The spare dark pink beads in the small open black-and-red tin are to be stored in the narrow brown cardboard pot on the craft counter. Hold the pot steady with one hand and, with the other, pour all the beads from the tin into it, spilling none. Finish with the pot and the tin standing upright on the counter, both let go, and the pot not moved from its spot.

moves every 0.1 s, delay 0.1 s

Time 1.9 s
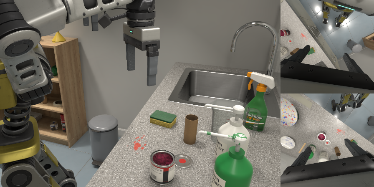C525 R495557396500600500457500590110e438519355 L450539473500600500457500590110e401500524

hold
R500502500 L500502500
R500508500e500508500 L500508500e500508500
R500515500e500516500 L500516500e500517500
R500522500e500522500 L500522500e500522500
R500526500e500524499 L500526500e500522501
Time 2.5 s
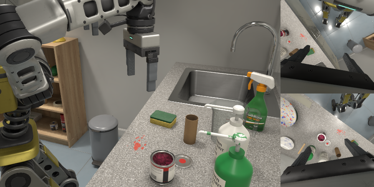C525 R495563396500600500457500590110e438525355 L450546473500600500457500590110e401506524

R500526500e500523499 L500525500e500522501
R500524500e500522499 L500523500e501522501
R500521500e500521500 L500521500e500521500
R500520500e500521500 L500521500e500521500
R500520500e500521500 L500521500e500521500
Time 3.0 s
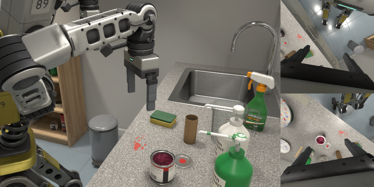C525 R495576396500600500457500590110e438537354 L450559473500600500457500590110e401518525

R500520500e500521500 L500520500e500521500
R500519500e500520501 L500519500e500521499
R500515500e499518502 L500514500e499520498
R500508500e499511502 L500508500e499513498
L500502500
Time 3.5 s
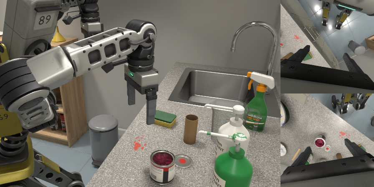C525 R495584396500600500457500590110e438546355 L450567473500600500457500590110e401527524

hold
hold
hold
R499503499505507503500 L507505497495495501470
R498505498510514506500 L514508494490491502500
R499507497512517508500 L518510492488489502500
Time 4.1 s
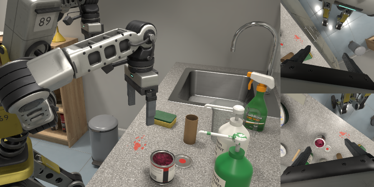C525 R495585395498600505464494593110e438548353 L452568472499600495453504588080e403529525

R498507497512517508500 L519510491488488502500
R498506497513519508500 L519510491487487502500
R498506497514520508500 L520511491486487502500
R499507497514520509500 L521511491486486502500
R499506498514520509500e492515488 L522511490486486502500e508508508
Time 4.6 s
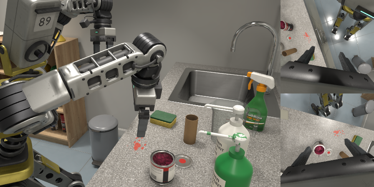C525 R494588394490595529496470595110e437555348 L461573468499597474435519574080e408533529

R499506497515521509500e488514489 L523511490485486502500
R499506497515521509500e485512490 L523511490485486502500
R500506496515522510500e487517489 L523511491485485502500
R501506496515522510500e486526486 L524511491485485502500
R501506496516522509500e485530486 L525510490484485502500
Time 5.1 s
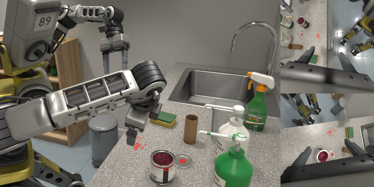C525 R494592392493579561542447574110e429567340 L475580462506585447416533543080e414539535

R501506496516522510500e482529488 L525511490484485502500
R502506495515523510500e480525491 L525511491484484502500
R502506494515523510500e477523493 L526510491484484503500
R502506494516523510500e476525494 L526510492484485503500
R503506493516522510500e475527495 L526510492484485502500
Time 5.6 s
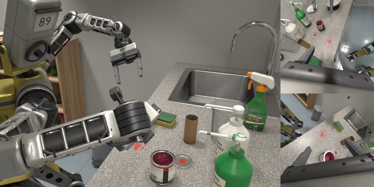C525 R495594390509560580573441536110e420578336 L487585457519568430408537511080e418545539

R503506493516522510500e474528497 L526510492484484502500
R503506493515522510500e475530499 L525510492484485502500
R503506492515522509500e475530501 L525510493485485502500
R503506492515522509500e475531504 L525510494485485502500e505513500
R503505491515521509500e477531506 L525509494485486502500e512520501
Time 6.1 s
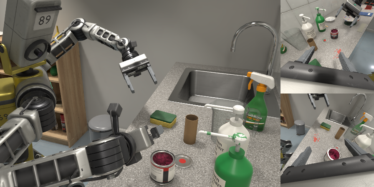C525 R497598385538537585587455480110e404597336 L502591453540545420409528471080e425555541

R503505491515520509500e478527507 L525509494486486502500e515524503
R503507492514520509500e478525509 L524510495486486502500
R503506492513520509500e477516509 L522508495486486502500
R502506491513519509500e477506509 L521508495487487502500
R502506491513518508500 L521509496487488502500
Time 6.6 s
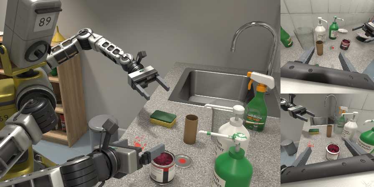C525 R498601381564523574577480440110e392607340 L515596450559527424419513443080e433568541

R502506491512517507500 L520509496488488502500
R502505492511515507500 L518508497489489502500
R501503495506509504500 L511504498494494501500
R500501499502504502500 L503501500498498500500
hold
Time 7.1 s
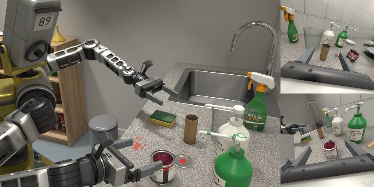C525 R499603377578519560561500421110e385604343 L523599448570516431430500429080e437577539

R500500500500500500500
R501503500 L501503499
R506514504 L508514492
R513526509 L516526483
R519534513 L524531476
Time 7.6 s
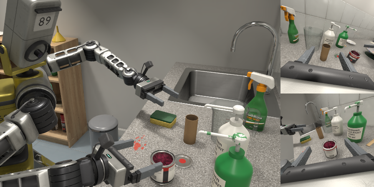C525 R500607379578519559560500420110e387606342 L525603446570516431430500429080e440583535

R520534515 L527528473500500499500
R519528515499499499500 L526520473
R518522515 L524512476
R516516512500500500500 L520506481
R512511510 L516505485
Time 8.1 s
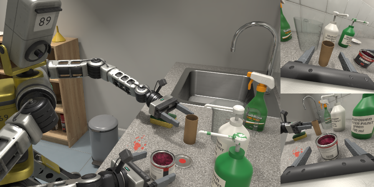C525 R511622386578519560561499421110e398611339 L539614432570516430430500429080e445596514

R506506506 L509502492
hold
R500500500
L500500500
hold
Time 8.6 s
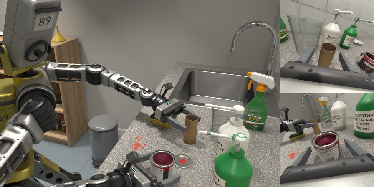C525 R513625388578519560561500421110e401611338 L542615429570515431430500429080e445597509

R500500500500500500497 L500500500500500500497
hold
R500500500500500500497 L500500500
L500500500500500500497
R500500500500500500497
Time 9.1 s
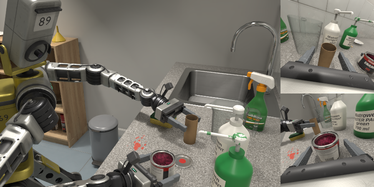C525 R513625388578519560561499421104e401611338 L542615429570515431430500429074e445597509

L500500500500500500497
R500500500500500500497
L500500500500500500497
R500500500500500500497
L500500500500500500497
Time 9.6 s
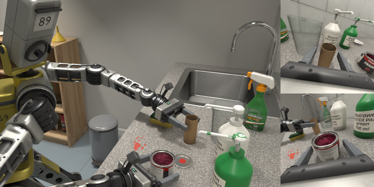C525 R513625388578519560561499421095e401611338 L542615429570515431430500429068e445597509

R500500500500500500497
L500500500500500500497
R500500500500500500497
L500500500500500500497
R500500500500500500497
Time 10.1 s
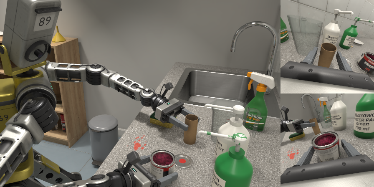C525 R513625388578519560561499421089e401611338 L542615429570515431430500429059e445597509

L500500500500500500497
R500500500500500500497
L500500500500500500497
R500500500500500500497
L500500500500500500497
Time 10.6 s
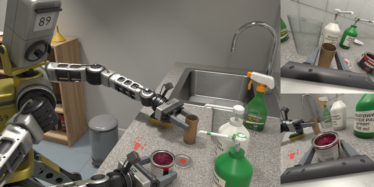C525 R513625388578519560561499421080e401611338 L542615429570515431430500429053e445597509

R500500500500500500497
L500500500500500500497
R500500500500500500497
L500500500500500500497
R500500500500500500497
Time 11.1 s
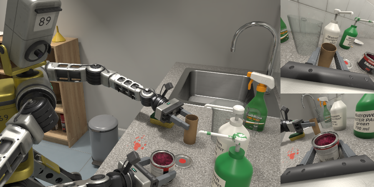C525 R513625388578519560561499421074e401611338 L542615429570515431430500429044e445597509

L500500500500500500497
R500500500500500500497
hold
R500498500499500500500
R503488503496500498500
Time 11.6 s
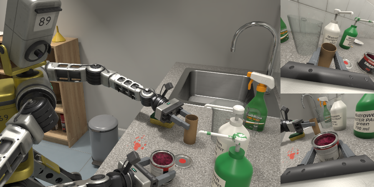C525 R513625388578519560561499421071e401611338 L542615429570515431430500429043e445597509

R506478508491500496500
R508476511487500494500
R510479513485500492500
R511483513485500491500
R510487513485500492500
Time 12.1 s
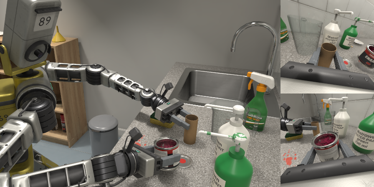C525 R517614393580523555560477423071e406597335 L542615429570515431430500429043e445598509

R509490512486500492500
R509492513487500493500
R509493512486500493500
R510493513485500492500e526450517
R510493513485500492500
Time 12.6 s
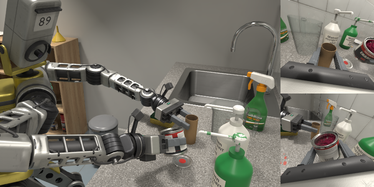C525 R523609400584525548554447435071e420566340 L542615429570515431430500429043e445598509

R510493513485500492500
R511493514484500492500
R511493514484500492500
R512493514484500492500
R513493513485499491500
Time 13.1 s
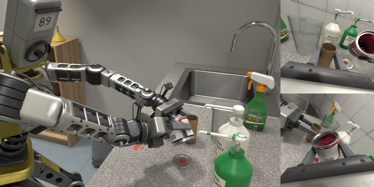C525 R529605407587526541545425451071e431550350 L542615429570515431430500429043e445598509

R514493513485499492500
R516493513484500492500
R520493514484500492500
R524495513485500492500e525492525
R525496511487500493500e523501515
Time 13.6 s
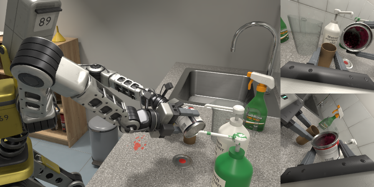C525 R539601415591524534532407479071e446538368 L542615429570515431430500429043e445597509

R525497509489499494500e520505509
R522497508492499495500e517504509
R518498506494500496500e514504507
R511498504496500498500e509503503
R505499501498500499500e503502500
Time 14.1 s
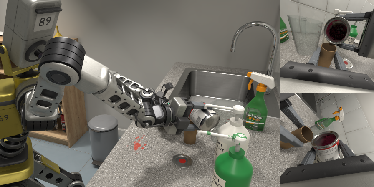C525 R550600419593521531524403493071e454540372 L542615429570515431430500429043e445597509

hold
hold
hold
hold
hold
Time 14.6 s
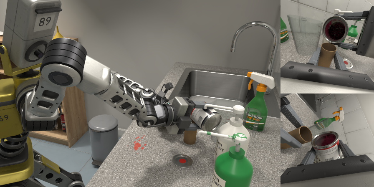C525 R550600419593521531524403494071e455540372 L542615429570515431430500429043e445598509

hold
hold
hold
hold
hold
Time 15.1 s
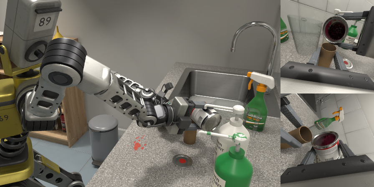C525 R550600419593521531524403494071e455540372 L542615429570515431430500429043e445598509

R498498502495498497500
R497496504490496494500e500500500
R497496505487495492500e501502497
R498496505487496492500e502504496
R499497505488497493500e502504497
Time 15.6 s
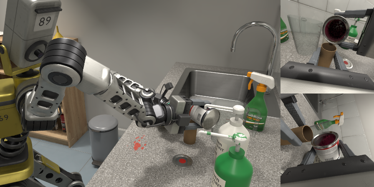C525 R549599420593517533515402509071e455540372 L542615429570515431430500429043e445597509

R499497505489497493500e501504497
R499497504491497494500e501503497
R499498503493498495500e501502498
R499498502495499496500e501502497
R499499502496499498500e500503496
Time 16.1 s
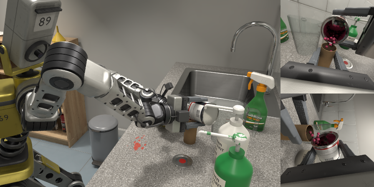C525 R549597423593513535503404528071e456542370 L542615429570515431430500429043e445598509

R499499501498500499500e500504495
R500500500499500499500e500504495
R500500500499500499500e500503497
hold
R499499501499500499500
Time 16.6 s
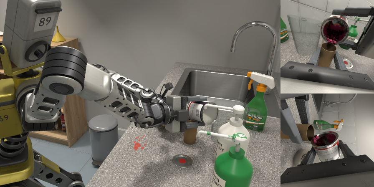C525 R548597423593512534501405530071e456544369 L542615429570515431430500429043e445598509

hold
R500500501499499500500
R500500500499499500500
R500500500499500499500
hold
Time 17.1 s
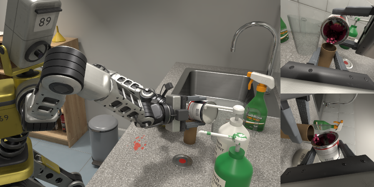C525 R548597423593512535500405532071e455543369 L542615429570515431430500429043e445598509

R500500501499500499500
hold
R499499500499500499500
hold
R500499500499500499500
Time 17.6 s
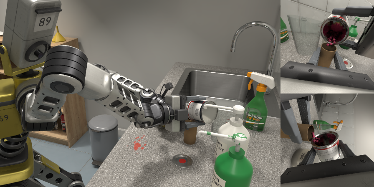C525 R548597423593511534499406533071e456543369 L542615429570515431430500429043e445598509

R500500501
R500500501499500500500
R500500500498499500500
R500499500
R500500500499500499500
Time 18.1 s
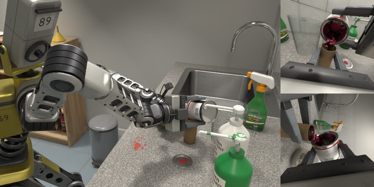C525 R548597424593511535498407536071e456543370 L542615429570515431430500429043e445598509

hold
R499500501499500499500
hold
R500500500499500499500
R500500500
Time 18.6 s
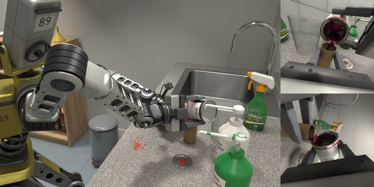C525 R548597424593510535496407537071e456543370 L542615429570515431430500429043e445598509

R500500500499500499500
R500499501498499499500
R500499501498499499500e500504494
R499499501498499498500e500506491
R499500502498498498500e500506492
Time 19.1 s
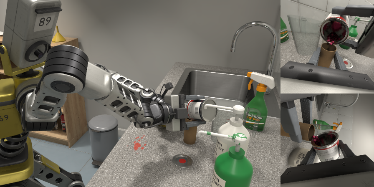C525 R548597424593509535494409540071e456544368 L542615429570515431430500429043e445597509

R499499502497497498500
R500499502496498497500
R500499502496498497500
R499499503495497497500
R499499503495496496500
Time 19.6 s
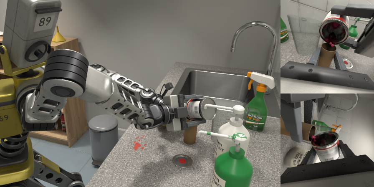C525 R547596425592508539488412546071e456545368 L542615429570515431430500429043e445598509

R499499503495495495500
R499500503495495495500
R498499504494495495500
R498500504495495496500
R499500502496495496500
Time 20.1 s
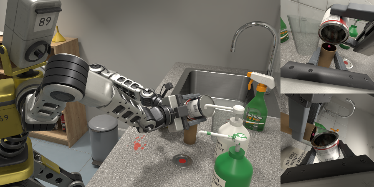C525 R547596427589504546476418553071e457547366 L542615429570515431430500429043e445598509

R500500501
R500499501499499499500
hold
hold
R493500495504503503500
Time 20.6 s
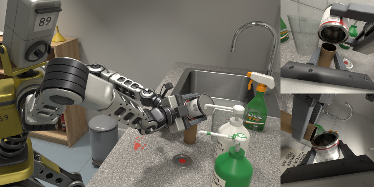C525 R547596428587503549472421554071e457548365 L542615429570515431430500429043e445598509

R486500490508505507500
R479500485512507510500
R475501482514509512500
R476502481517509513500
R480504482519507513500
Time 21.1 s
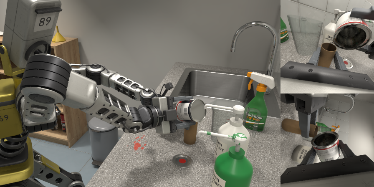C525 R536596420592509539494407536071e445545360 L542615429570515431430500429043e445598509

R484507483520504514500
R486509484520503514500
R488509485520503513500e480511483
R489509486520503513500e481508487
R490509486521502513500e481509488
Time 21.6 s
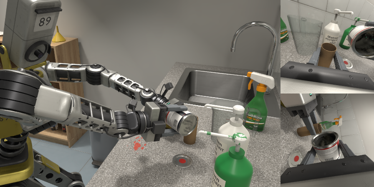C525 R529600412591517538517402503071e436549352 L542615429570515431430500429043e445598509

R490509485521501513500e481511488
R491509485521501513500e481514487
R492509486521502513500
R492510486520502512500
R492510486520501512500
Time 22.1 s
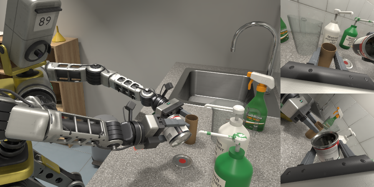C525 R523606404587523544541417462071e423560343 L542615429570515431430500429043e445598509

R491510486521501512500
R491509487521501513500
R492509487521501513500
R492510486521501512500
R492510486521502512500
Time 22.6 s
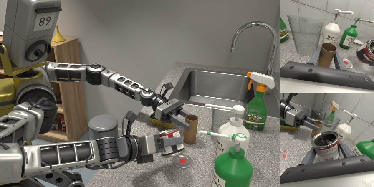C525 R519611397583523551555446436071e413577336 L542615429570515431430500429043e445597509

R492510487521502512500
R492512487521501513500
R492515487520501512500
R493517488517501510500e486530504
R494518491514500508500e490530505
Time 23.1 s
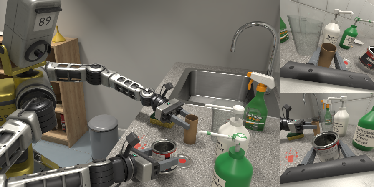C525 R514619390579520558561490421071e402601336 L542615429570515431430500429043e445597509

R497517494509500505500e495525505
R499514497e496515503
R499508500500500501500e499508502
R499503500500500501500e500503501
R500500500e500500500
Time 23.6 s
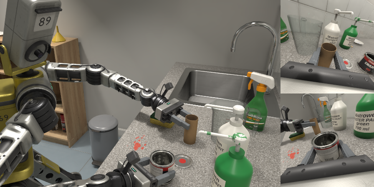C525 R513624388578519560561500421071e400609338 L542615429570515431430500429043e445598509

Re500497499
hold
hold
R500500500500500500539 L500500500500500500537
hold
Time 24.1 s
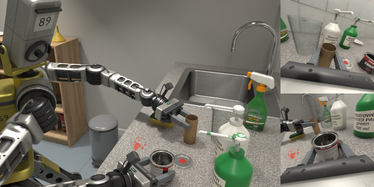C525 R513625388578519560561500421073e401608338 L542615429570515431430500429044e445598509

hold
hold
R499499499 L499500501
R493494495 L492497508
R487488490 L483494516
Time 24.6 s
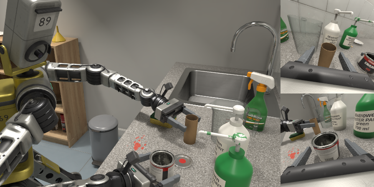C525 R513624388578519560561500421110e400608338 L541615430570515431430500429080e445598510

R481480486 L476490525
R478475483 L472487527
R479471484 L473479526
R482469487 L476473523
R486471489e486497506 L481472519
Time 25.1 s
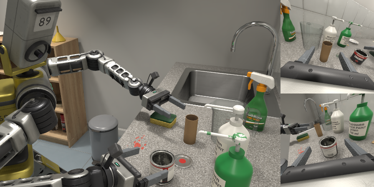C525 R501610379578519560561500421110e387603342 L527605444571515431430500429080e440584534

R489476491e492496504 L485475514
R495486494e494497502 L492485507
R499495498
hold
L500501500
